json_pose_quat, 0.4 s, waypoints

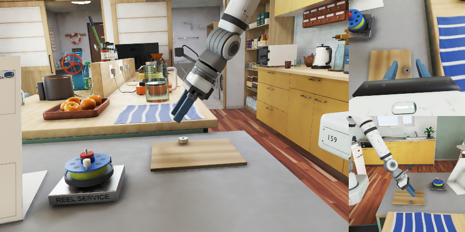R 549 -179 92, 57 -9 -82, -10 -99 4, 50. Base. Camera 685 478 255, -19 -95 -24, -98 20 -5
{"arm": {"position": [0.549, -0.179, 0.092], "rotation": [0.035, 0.953, -0.042, 0.299], "gripper": 0.050}, "base": [0.000, 0.000, 0.000]}

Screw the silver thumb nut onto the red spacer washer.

{"arm": {"position": [0.543, -0.180, 0.075], "rotation": [0.067, 0.955, -0.226, 0.179]}}
